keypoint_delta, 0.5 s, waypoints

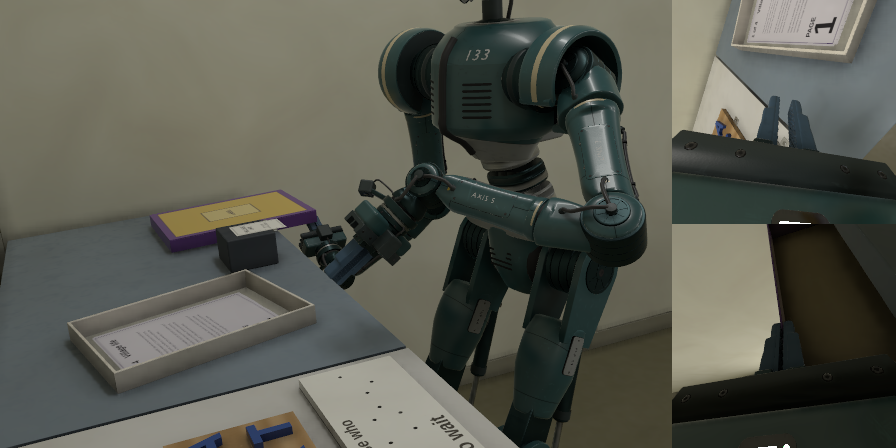R -121 551 1938, -33 -55 76, -92 -1 -40, 2. L -40 443 1192, -78 62 -11, 51 73 46, 13. Base. Camera 1385, -3 29 96, 100 9 0

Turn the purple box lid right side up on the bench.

R499507500498500499506500502 L500500500 B500500500
